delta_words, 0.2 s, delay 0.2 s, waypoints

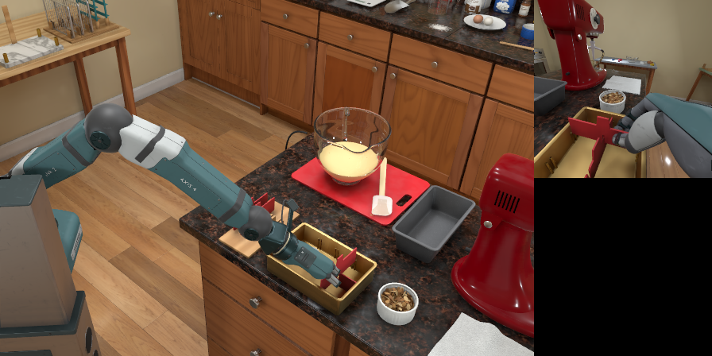R 159 934 880, 45 81 39, 67 -2 -74, 0, tips 15 40 124, 21 53 125, 4 55 124. Base. Camera 1915, 1 60 80, 100 -1 0

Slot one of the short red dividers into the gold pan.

R down 4 tipaway 0t502510496i499492496m500497499 B500500500
